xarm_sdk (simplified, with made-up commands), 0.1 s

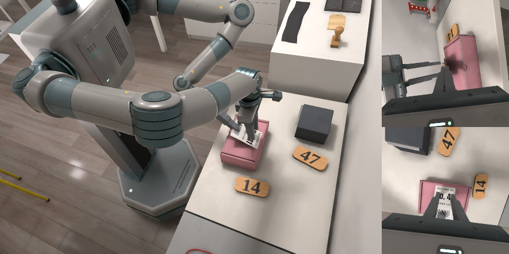R 624 17 118, 9 -1 -100, 1 -100 1, 35. L 554 21 114, 88 -26 -40, -41 -1 -91, 0. Base. Camera 754 -502 930, -36 47 -81, 90 39 -17
right.set_servo_cartesian([624.0, 17.1, 117.9, 179.5, -5.2, 0.4])
right.set_gripper_position(231)
left.set_servo_cartesian([553.9, 20.7, 113.9, -113.6, -6.6, -103.7])
left.set_gripper_position(1)
base.move(0.0, 0.0, 0.0)

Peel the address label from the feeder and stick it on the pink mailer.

right.set_servo_cartesian([619.3, 16.5, 89.1, 179.6, -5.3, 0.4])
left.set_servo_cartesian([546.2, 20.6, 94.1, -112.8, -6.1, -103.7])
left.set_gripper_position(0)
base.move(0.0, 0.1, 0.0)
